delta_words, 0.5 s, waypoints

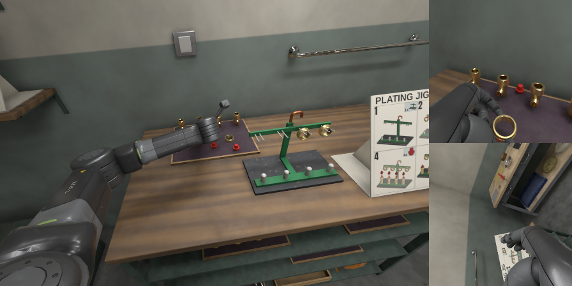R 412 -22 74, 16 -10 98, 90 43 -10, 96, tips 15 -12 123, 21 106 124, 4 106 125, -13 107 122, -28 104 102. L -36 432 628, 36 78 52, 73 11 -67, 22, tips 15 -20 124, 16 -71 125, 6 -44 66, -10 -41 59, -21 -40 53. Base. Head 33 32. Camera 1317, -4 61 79, 100 6 0

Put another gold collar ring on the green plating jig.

R right 0 L right 29 up 33 near 76 tipaway 8 cw 15 tipleft 16 close 15t502487498i501512497m500499496r499498497l500498497 B500500500 E499500
